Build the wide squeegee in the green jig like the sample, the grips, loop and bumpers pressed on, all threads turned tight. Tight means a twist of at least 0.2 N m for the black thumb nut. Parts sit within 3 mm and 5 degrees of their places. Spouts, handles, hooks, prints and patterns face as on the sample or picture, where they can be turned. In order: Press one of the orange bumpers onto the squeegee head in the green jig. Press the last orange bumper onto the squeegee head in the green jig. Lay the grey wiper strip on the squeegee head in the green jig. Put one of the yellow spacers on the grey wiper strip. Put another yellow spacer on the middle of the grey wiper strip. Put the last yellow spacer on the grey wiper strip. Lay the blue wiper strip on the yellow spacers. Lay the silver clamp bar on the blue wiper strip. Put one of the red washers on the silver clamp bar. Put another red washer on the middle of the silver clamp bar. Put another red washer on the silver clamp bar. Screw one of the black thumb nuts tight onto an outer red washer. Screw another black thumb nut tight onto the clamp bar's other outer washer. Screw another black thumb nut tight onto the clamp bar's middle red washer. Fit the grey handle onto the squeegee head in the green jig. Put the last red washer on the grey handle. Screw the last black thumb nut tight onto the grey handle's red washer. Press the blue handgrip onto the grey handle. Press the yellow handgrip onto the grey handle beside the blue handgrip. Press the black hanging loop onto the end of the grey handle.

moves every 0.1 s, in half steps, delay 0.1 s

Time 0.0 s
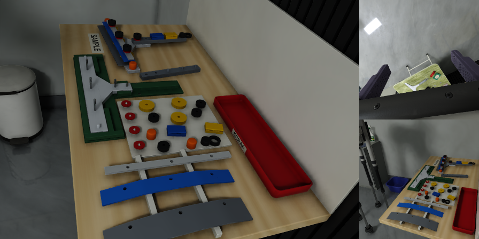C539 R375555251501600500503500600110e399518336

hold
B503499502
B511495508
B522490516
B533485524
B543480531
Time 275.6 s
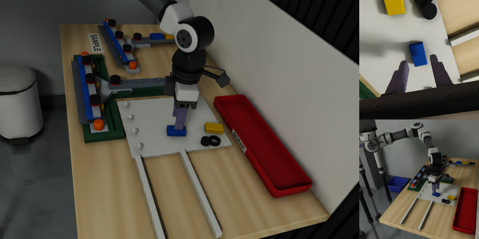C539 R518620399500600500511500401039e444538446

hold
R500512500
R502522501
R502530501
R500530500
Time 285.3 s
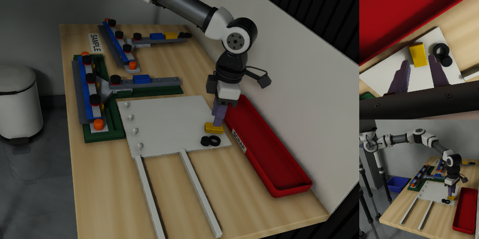C539 R543621406500600499501499400034e459545434

R500530500
R500532500500498500500
R500526500
R500520500
R500512500
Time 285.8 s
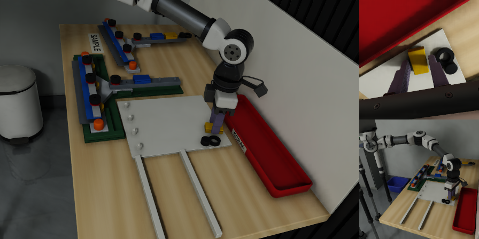C539 R543627406500600500502500400034e459549434

hold
hold
R500500500500500500483
hold
hold
hold
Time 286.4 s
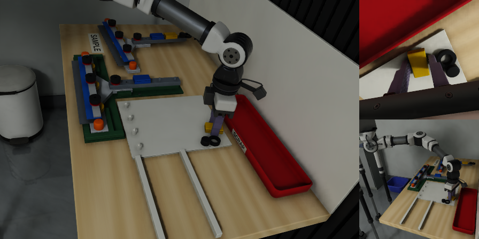C539 R543629406500600500502500400028e459550433

hold
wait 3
R500478500
R497454501
R489430510502498501500
R479418523502496501500
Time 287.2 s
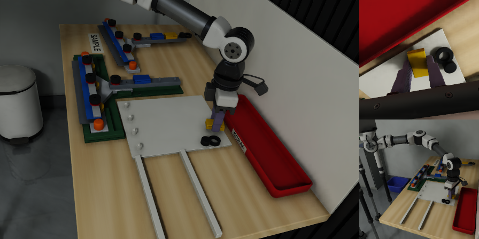C539 R543624406500600500502500400027e459547434

R452434548499490502500
R426460572497484501500
R413480586499482502500
R412486588499482502500
R413490586499482502500
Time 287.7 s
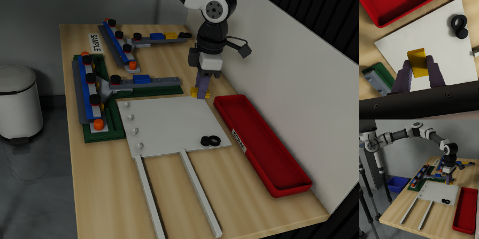C539 R528610421500600500512500401027e443536447

R414490584500482500500
R418490579500482500500
R428492571499484502500
R447494553499488502500
R465496534502492501500
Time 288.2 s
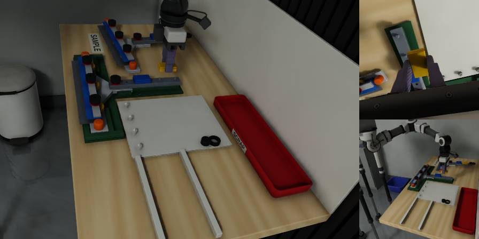C539 R506607443500600500528499404027e418532458

R482498516
R496500505
hold
hold
R503512503
